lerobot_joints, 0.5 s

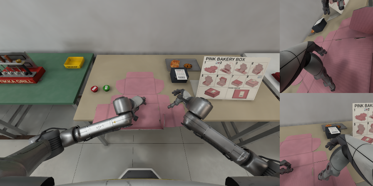R joints 6 40 -39 124 0 -64 98, 551 -198 125, 26 50 -83, 88 -48 -1, 91, tips 10 -2 134, 26 105 135, 7 105 135, -11 43 72. L joints 26 27 -63 106 7 -59 37, 537 8 35, 11 2 -99, -76 64 -7, 104, tips 9 10 133, 26 -111 135, 7 -113 135, -11 -44 72. Torso joints 819. Base. Head 0 52. Camera 129 -1 730, 61 0 -79, 0 -100 0
{"right_j1.pos": 6.4, "right_j2.pos": 40.1, "right_j3.pos": -39.0, "right_j4.pos": 123.5, "right_j5.pos": 0.4, "right_j6.pos": -64.4, "right_j7.pos": 97.6, "right_grip.pos": 88, "right_thumb_x.pos": 9.9, "right_thumb_y.pos": -2.4, "right_thumb_z.pos": 133.7, "right_index_x.pos": 25.8, "right_index_y.pos": 105.0, "right_index_z.pos": 135.3, "right_middle_x.pos": 6.9, "right_middle_y.pos": 104.7, "right_middle_z.pos": 135.1, "right_ring_x.pos": -10.8, "right_ring_y.pos": 43.4, "right_ring_z.pos": 71.9, "left_j1.pos": 26.0, "left_j2.pos": 27.0, "left_j3.pos": -63.4, "left_j4.pos": 106.5, "left_j5.pos": 7.4, "left_j6.pos": -59.4, "left_j7.pos": 36.5, "left_grip.pos": 100, "left_thumb_x.pos": 8.7, "left_thumb_y.pos": 10.2, "left_thumb_z.pos": 132.8, "left_index_x.pos": 25.7, "left_index_y.pos": -111.2, "left_index_z.pos": 135.3, "left_middle_x.pos": 6.7, "left_middle_y.pos": -113.0, "left_middle_z.pos": 135.1, "left_ring_x.pos": -10.7, "left_ring_y.pos": -43.6, "left_ring_z.pos": 71.8, "t1.pos": 818.8, "forward.pos": 0.0, "left.pos": 0.0, "turn_left.pos": 0.0, "pan.pos": 0.0, "tilt.pos": 51.9}

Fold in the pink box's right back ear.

{"right_j1.pos": 6.7, "right_j2.pos": 41.3, "right_j3.pos": -30.2, "right_j4.pos": 121.5, "right_j5.pos": 21.5, "right_j6.pos": -61.9, "right_j7.pos": 102.7, "right_grip.pos": 94, "right_thumb_x.pos": 9.7, "right_thumb_y.pos": -6.9, "right_thumb_z.pos": 133.7, "right_index_x.pos": 25.8, "right_index_y.pos": 108.4, "right_index_z.pos": 135.3, "right_middle_x.pos": 6.9, "right_middle_y.pos": 109.0, "right_middle_z.pos": 135.1, "right_ring_x.pos": -10.8, "right_ring_y.pos": 42.6, "right_ring_z.pos": 71.4, "left_j1.pos": 18.7, "left_j2.pos": 20.2, "left_j3.pos": -58.3, "left_j4.pos": 107.1, "left_j5.pos": -4.1, "left_j6.pos": -71.0, "left_j7.pos": 50.0, "left_grip.pos": 100, "left_thumb_x.pos": 8.3, "left_thumb_y.pos": 10.3, "left_thumb_z.pos": 133.4, "left_index_x.pos": 25.5, "left_index_y.pos": -111.9, "left_index_z.pos": 135.2, "left_middle_x.pos": 6.6, "left_middle_y.pos": -113.0, "left_middle_z.pos": 135.1, "left_ring_x.pos": -10.5, "left_ring_y.pos": -43.0, "left_ring_z.pos": 72.0, "t1.pos": 818.8, "forward.pos": -0.1, "left.pos": 0.0, "turn_left.pos": 0.0, "pan.pos": 0.0, "tilt.pos": 51.9}
